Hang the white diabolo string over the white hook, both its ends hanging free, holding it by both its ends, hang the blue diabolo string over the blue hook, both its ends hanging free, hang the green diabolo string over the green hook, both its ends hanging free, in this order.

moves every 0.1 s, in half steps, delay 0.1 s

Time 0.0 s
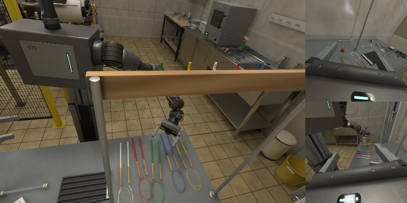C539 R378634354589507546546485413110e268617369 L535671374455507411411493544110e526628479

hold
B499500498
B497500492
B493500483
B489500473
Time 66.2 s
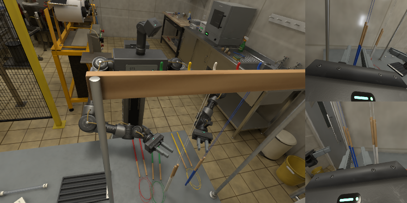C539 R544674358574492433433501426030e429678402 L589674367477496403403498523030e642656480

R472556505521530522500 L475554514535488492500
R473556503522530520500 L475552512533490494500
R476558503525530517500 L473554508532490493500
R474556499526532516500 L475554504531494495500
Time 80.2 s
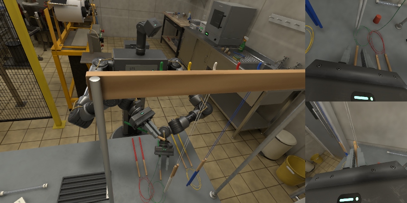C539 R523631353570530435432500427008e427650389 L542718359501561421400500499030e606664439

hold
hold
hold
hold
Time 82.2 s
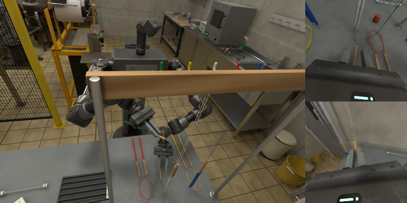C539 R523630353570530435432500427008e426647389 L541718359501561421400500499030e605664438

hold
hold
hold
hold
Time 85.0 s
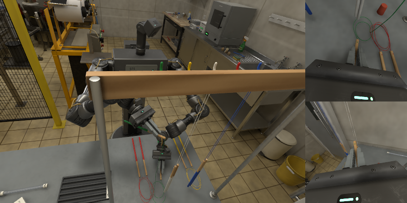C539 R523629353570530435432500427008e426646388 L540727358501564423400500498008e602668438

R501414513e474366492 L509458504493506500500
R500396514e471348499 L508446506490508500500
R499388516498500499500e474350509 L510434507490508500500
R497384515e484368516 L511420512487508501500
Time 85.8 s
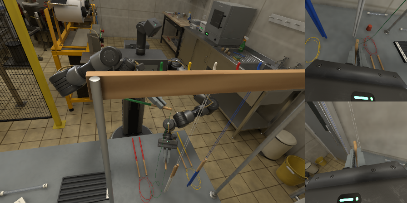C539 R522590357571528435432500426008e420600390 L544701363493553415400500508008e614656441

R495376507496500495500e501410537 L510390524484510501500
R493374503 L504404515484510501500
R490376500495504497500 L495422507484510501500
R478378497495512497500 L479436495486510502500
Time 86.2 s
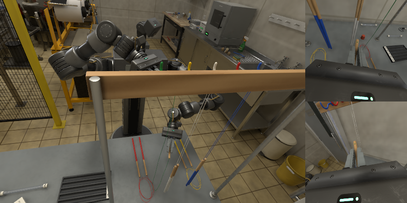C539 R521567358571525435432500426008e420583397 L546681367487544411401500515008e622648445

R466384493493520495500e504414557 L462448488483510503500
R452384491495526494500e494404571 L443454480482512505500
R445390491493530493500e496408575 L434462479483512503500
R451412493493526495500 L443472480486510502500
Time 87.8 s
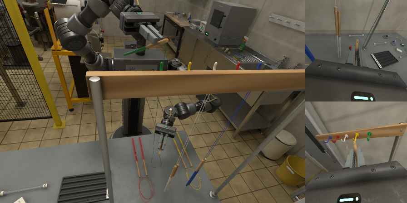C539 R509534355554517418416500445008e423557416 L531669361476530408403499525008e617649441

hold
hold
hold
hold
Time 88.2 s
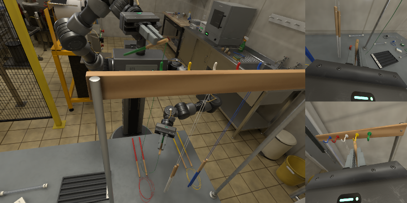C539 R509534355554517418416500445008e423557416 L531669361476530408403499525008e617649441

hold
hold
hold
hold
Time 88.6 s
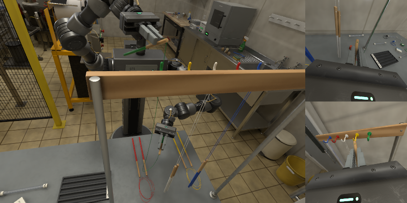C539 R509534355554517418416500445008e423557416 L531669361476530408403499525008e617649441

hold
hold
hold
hold
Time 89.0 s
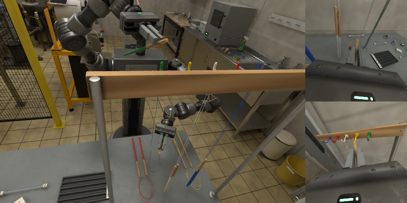C539 R509534355554517418416500445008e423557416 L531669361476530408403499525008e617649441

hold
hold
hold
hold
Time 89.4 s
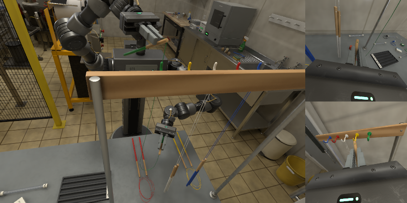C539 R509534355554517418416500445008e423557416 L531669361476530408403499525008e617649441

hold
hold
hold
hold
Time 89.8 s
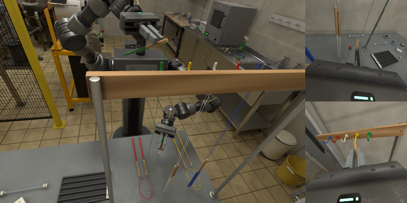C539 R509534355554517418416500445008e423557416 L531669361476530408403499525008e617649441

hold
hold
hold
hold
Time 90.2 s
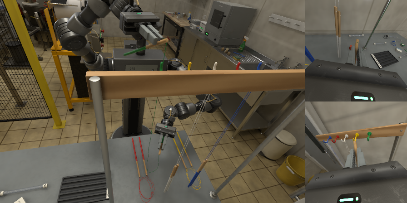C539 R509534355554517418416500445008e423557416 L531669361476530408403499525008e617649441

hold
hold
hold
hold
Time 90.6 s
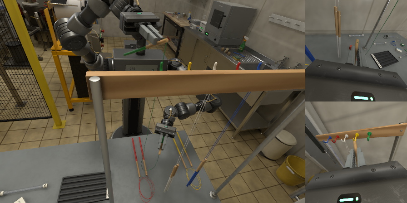C539 R509534355554517418416500445008e423557416 L531669361476530408403499525008e617649441

hold
hold
hold
hold
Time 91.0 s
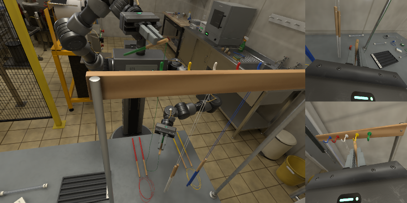C539 R509534355554517418416500445008e423557416 L531669361476530408403499525008e617649441

hold
hold
hold
hold
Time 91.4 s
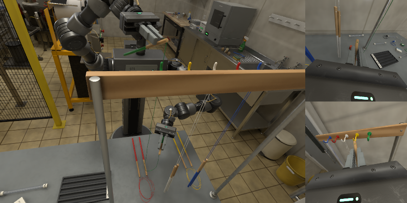C539 R509534355554517418416500445008e423557416 L531669361476530408403499525008e617649441

hold
hold
hold
hold
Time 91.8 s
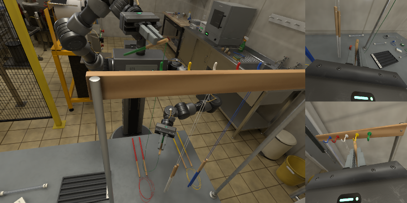C539 R509534355554517418416500445008e423557416 L531669361476530408403499525008e617649441

hold
hold
hold
hold
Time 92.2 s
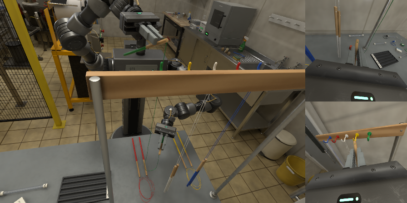C539 R509534355554517418416500445008e423557416 L531669361476530408403499525008e617649441

R504494483 L498496499497502500500
R510486465500502500500 L496494495492504501500
R519480435500506500500 L494490488485508504500
R524476414500508500500 L493486485481510506500
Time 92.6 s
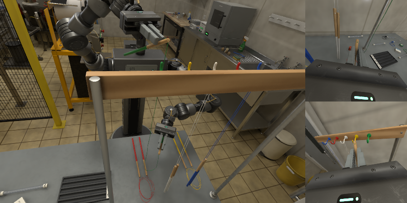C539 R510532351554518417416500446008e425557416 L530669361474527407404500527008e617650441

R522478398500512500500 L493482483479510510500
R514484400498512499500 L493482483477510508500
R488490423498510499500 L493482483478510507500
R459496447497506498500 L491482484478510507500
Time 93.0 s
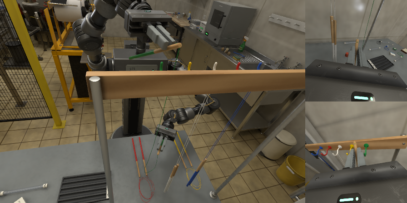C539 R513529332547518414412500452008e442557417 L529665357466511407406499534008e616657443

R436500470 L490484483480510508500
R429510482495500497500 L487488484481510506500
R449536493493500495500 L489488480481508506500
R476566500491500496500 L491490481481508509500
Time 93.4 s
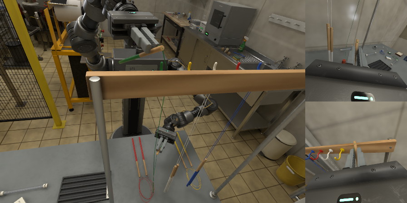C539 R503530327547515413412500453008e434558415 L527663354460499408408500540008e615660444

R493592507491500496500 L493490483481508509500
R496606512489498495500 L494490484483508507500
R491614520490488493500 L493492483484506506500
R485614529492478494500 L491492484485506507500
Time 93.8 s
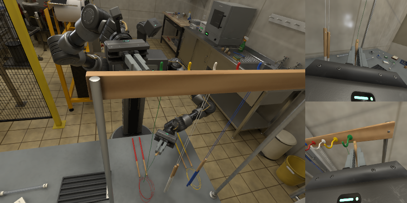C539 R501547329547507412412500453008e418570405 L526661351456486411410500544008e612663443

R480616535493468495500 L491494484485504507500
R482616536493464495500e394610484 L493494485487504505500
R489618529492466494500e408612489 L494496484488504506500
R496620519490474493500 L494496484488504506500
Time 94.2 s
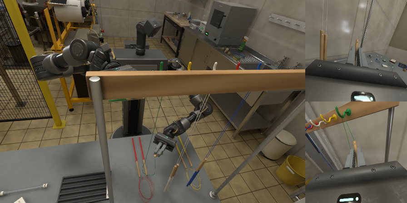C539 R497572336565501424424500435008e394595399 L524660347454476415412500547008e608667442

R501622506488482489500 L494496484488504506500
R503622495485488487500 L496498485488504506500
R506620487483492483500 L493498485488504506500
R506618485479494481500e495634494 L493498485488502506500e482510497
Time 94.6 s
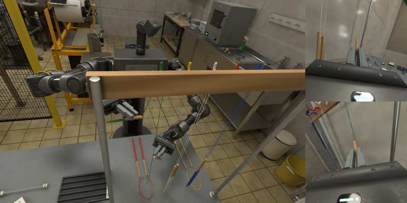C539 R497592336571491430430500429008e387612398 L523659345453468418413500550008e604669441

R507618483479496478500e507634497 L493498485488502506500e474510489
R507618480477496477500 L496498485488502506500e472510491
R506616477477496477500 L494500484488504506500e470514491
R506616475477498477500 L495500482489504505500
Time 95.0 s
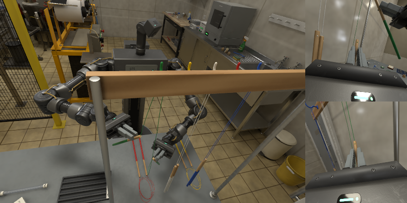C539 R498614333571473435432500426008e387636397 L522659342453460421414501551008e599671439

R506618475478498475500 L494500481488504506500
R508614474480496476500 L494500481490502508500
R510610475480496479500 L490502479489502509500
R510606475484496481500 L492502477487502508500
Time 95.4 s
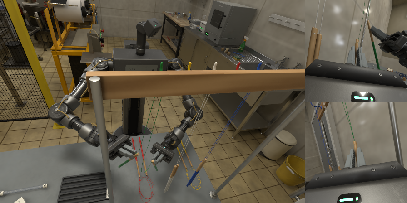C539 R499635329567454441434500425008e397659399 L521659338453453425415501553008e592674437

R513598475487496484500 L491502474487502508500
R514586473489494488500 L493506475487502508500
R516570477492494490500 L494504477489502509500
R515556479495496494500 L494506481490502508500
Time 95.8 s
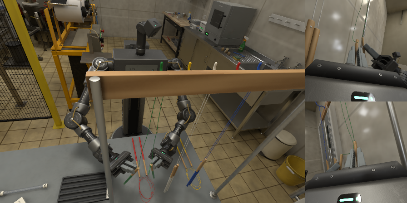C539 R502653324564443449437500422008e412674401 L519660333454444431416501555008e580678434

R511538484496496495500 L495504487494502505500
R507524490 L496504492
R505510496 L499500494499500502500
hold
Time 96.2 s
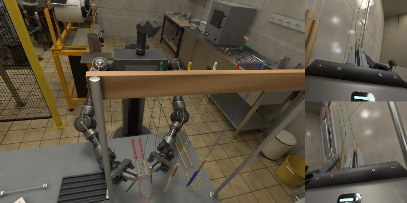C539 R504660321563440451439500421008e423680403 L518661331455440434417500556008e569679433

hold
hold
hold
hold
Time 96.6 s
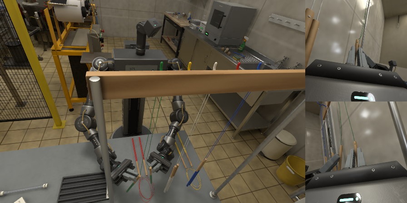C539 R504661321563440451439500421008e424680403 L518661330456440434417500556008e568679433

hold
hold
hold
hold
